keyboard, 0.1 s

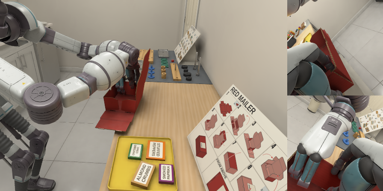R -46 508 1095, 7 100 4, 22 -5 97, 31, tips 21 33 153, 30 84 155, 6 84 155. L -111 569 1135, 13 98 -12, 21 10 97, 28, tips 20 -36 153, 30 -84 154, 5 -84 154. Base. Camera 1460, 1 47 88, 100 -3 0

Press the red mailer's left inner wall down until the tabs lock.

R> z2 L> x2
